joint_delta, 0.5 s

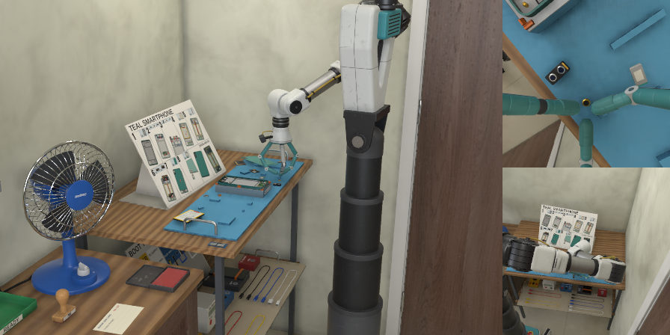R joints 44 65 -87 112 55 -64 111, 411 -342 10, 0 0 -100, 55 -83 0, 14, tips 0 -14 167, 11 7 167, -12 7 167. Torso joints 547. Base. Camera -507 1681 809, 43 -84 -32, -89 -46 1

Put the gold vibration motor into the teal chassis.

R496495498491496507497501t500500500i500500500m500500500 B500500500
